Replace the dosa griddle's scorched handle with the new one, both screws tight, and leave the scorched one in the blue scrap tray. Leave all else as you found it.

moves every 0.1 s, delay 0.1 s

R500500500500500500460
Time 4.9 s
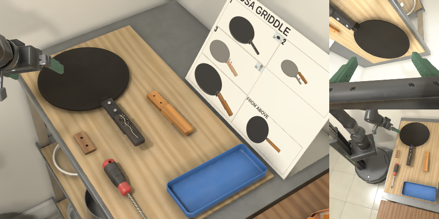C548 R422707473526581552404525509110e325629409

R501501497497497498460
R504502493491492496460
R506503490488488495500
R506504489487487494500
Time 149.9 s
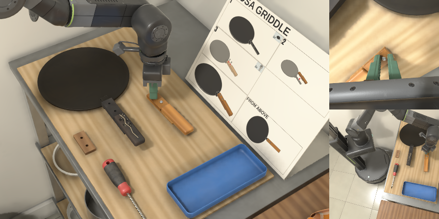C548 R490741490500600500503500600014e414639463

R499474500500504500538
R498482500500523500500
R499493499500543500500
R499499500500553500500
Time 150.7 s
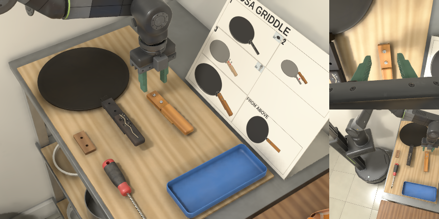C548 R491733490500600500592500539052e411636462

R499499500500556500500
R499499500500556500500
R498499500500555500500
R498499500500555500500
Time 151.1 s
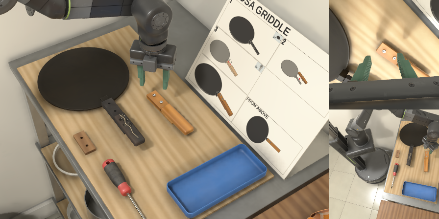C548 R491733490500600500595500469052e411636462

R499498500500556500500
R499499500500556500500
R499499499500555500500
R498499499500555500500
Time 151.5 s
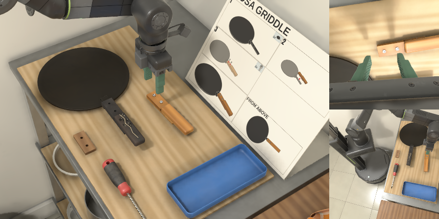C548 R490733490500600500533500406052e411636462

R499499500500556500500
R499499500500556500500
R498499499500552499500
R492495492498536496500
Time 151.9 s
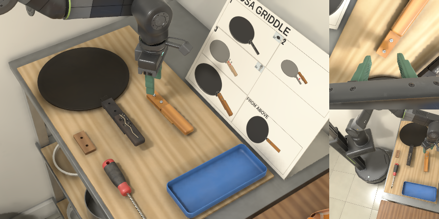C548 R491733490500600500463500407052e411636462

R486492485496520493500
R481490480493512491500
R480490478492511490500
R479492478491511490500
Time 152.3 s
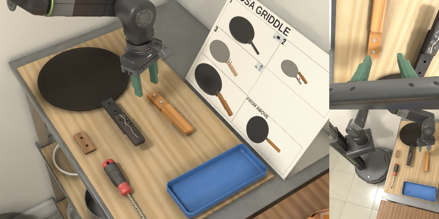C548 R485731484509599492436500423052e405630460

R479494477491511490500
R479497477490511491500
R479500477490511492500
R480502478490511492500
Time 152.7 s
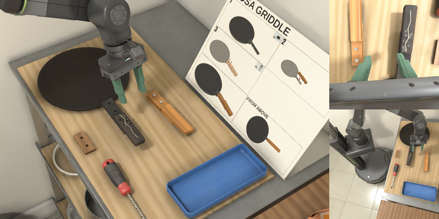C548 R477729474520595476424500434052e395623457

R481503480490510493500
R484502484492508495500
R488502487494506496500
R493501492
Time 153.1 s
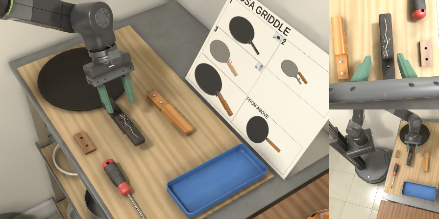C548 R470730466525589462416500445052e391621457

hold
hold
R499499500
R499500499
R502505494
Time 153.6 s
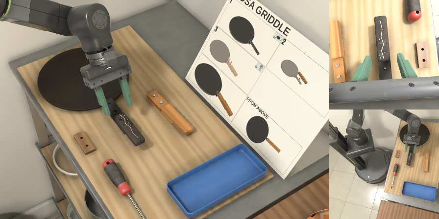C548 R469730465526588460416500446052e391620457

R505510489
R506513488
R505514490
R503512493
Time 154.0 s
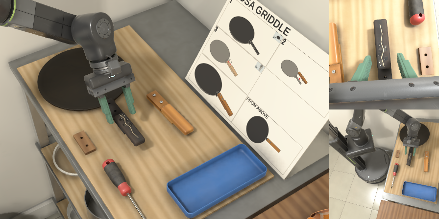C548 R471735461525588460416500446052e394622457

R501509497
R499505499
hold
hold
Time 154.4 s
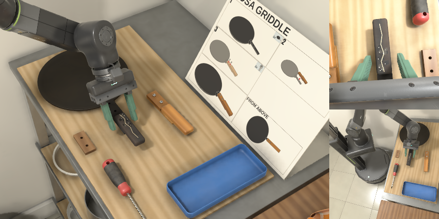C548 R472739460525588460416500446052e397624458

R499498500500500500460
R499499500500500500460
R499499500500500500460
R498499499500500500463
hold
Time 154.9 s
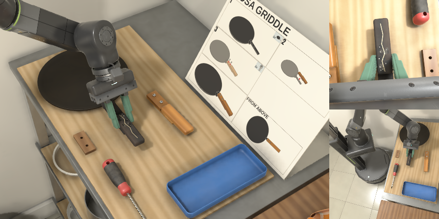C548 R472739460525588460416500446029e397624458

hold
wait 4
R499493499
R500487499
R505483495500496500500
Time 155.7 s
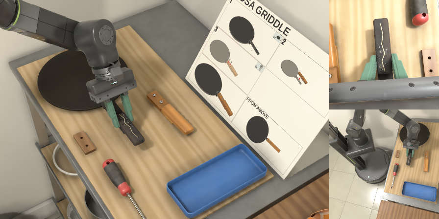C548 R472737460525588460416500446029e396623457

R511483491500491500500
R518487487500486500500
R523492485500482499500
R525497483500481499500
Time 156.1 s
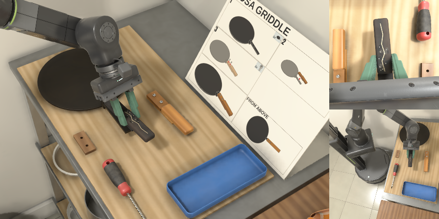C548 R478731456531588464425499434029e395621453

R525499483500481499500
R525499483500480499500
R525499483500480500500
R524498483500481500500
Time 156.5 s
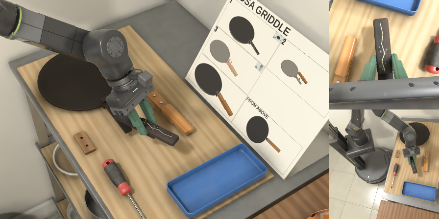C548 R490731449540588475447500415029e398621448

R524498483500481499500
R524498483500481499500
R524499484500481499500
R523499484500480500500
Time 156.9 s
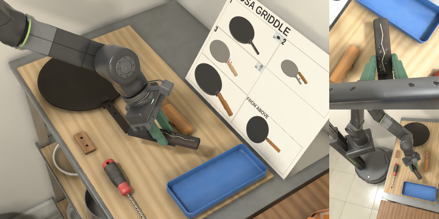C548 R502731441546588489476500403029e403623441

R523499484500480500500
R523499484500480500500
R523501484499481500500
R523501483500481499500
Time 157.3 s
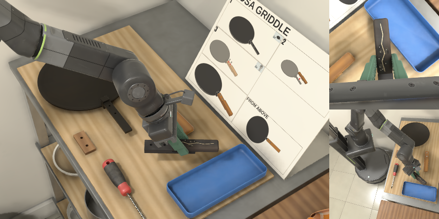C548 R511732436547588501502500400029e408625436

R523502483500480499500
R523503483500480500500
R522504484500480500500
R522504484500481500500
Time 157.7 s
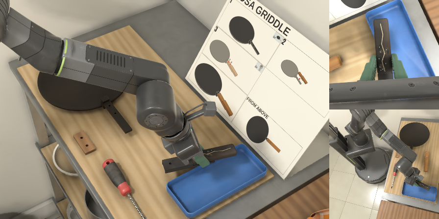C548 R522733429545588515530501405029e416631430

R520504485500482499500
R516504488500485499500
R512502491500489500500
R506500495500494500500
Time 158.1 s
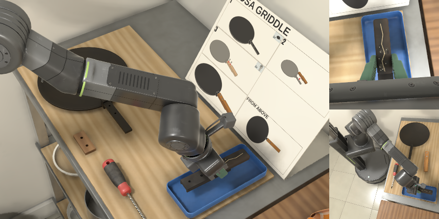C548 R530735423541588525552501414029e425638424

hold
hold
hold
R499506500
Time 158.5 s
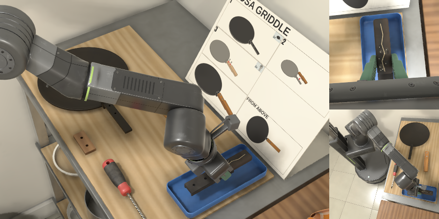C548 R531736422540588527555501416029e426640422

R499514501
R498516501
R498513501
R498510500
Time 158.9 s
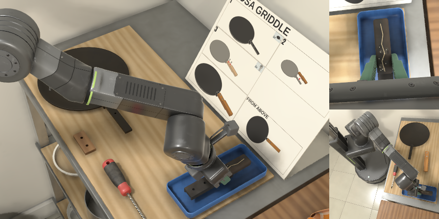C548 R531741423540588527555501416029e428642422

R499508500500500500515
R499503500
hold
hold
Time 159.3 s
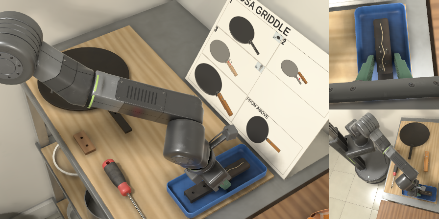C548 R531744423540588526555501416044e429644422

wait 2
R499491500
R498482501
R496475505500504500500
R493475511500509500508
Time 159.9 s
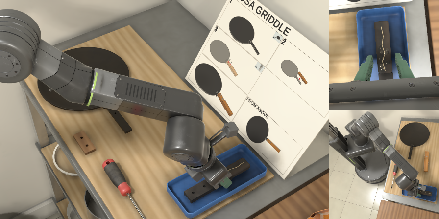C548 R531739423540588526554501416044e427641423

R490481518500514499500
R488490523500517499500
R487496524500519500500
R487498524500519500500
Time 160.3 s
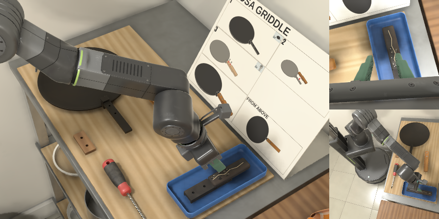C548 R527733431545588517535500406044e420634430

R487499524500519499500
R487499524500519499500
R486499523500519500500
R486499523500519500500
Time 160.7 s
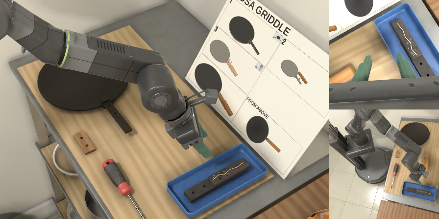C548 R522733440548587505511500401052e416631437

R486500524500519499500
R486500524500519499500
R486499524500519499500
R486499523500519499500
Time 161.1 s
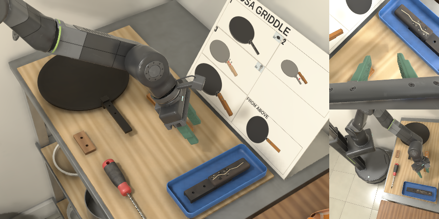C548 R517733450548587492483500401052e412630445

R485500523500519499500
R485501523500519499500
R485502524500519499500
R485503524500519500500
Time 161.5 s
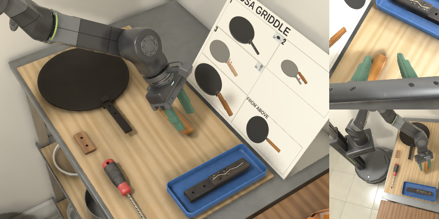C548 R510733461545586476454500411052e410632455

R484503524500518500500
R484504523500518500500
R485503523500518499500
R485504522500518499500
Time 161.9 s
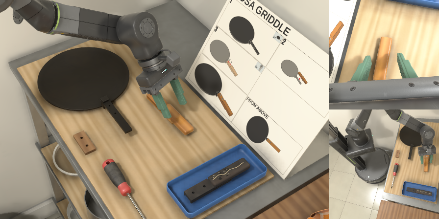C548 R504735470538586466434500425052e410635462

R487503519500515500500
R490502514500511500500
R494500507
hold
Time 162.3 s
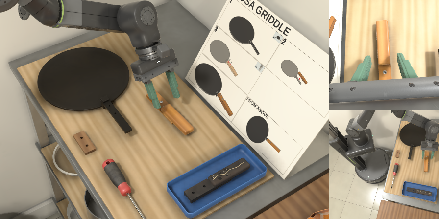C548 R499737478530586459419500441052e410639469

R499499500500500500500
hold
R500500499
R503504494
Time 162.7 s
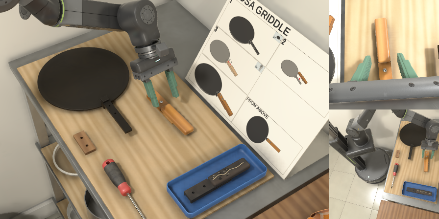C548 R499737479530586458418500442052e411640469

R506510490
R507514488
R506514489
R503511494
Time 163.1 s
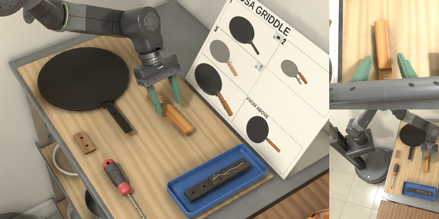C548 R501741475530586458418500442052e413642468

R500509498
hold
R499501499
hold
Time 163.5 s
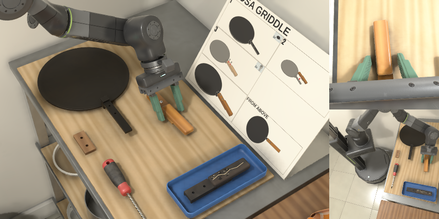C548 R503745474530586458418500442052e415644468

R499499500500500500460
R499499500500500500460
R499499500500500500460
hold
R499499500500500500467
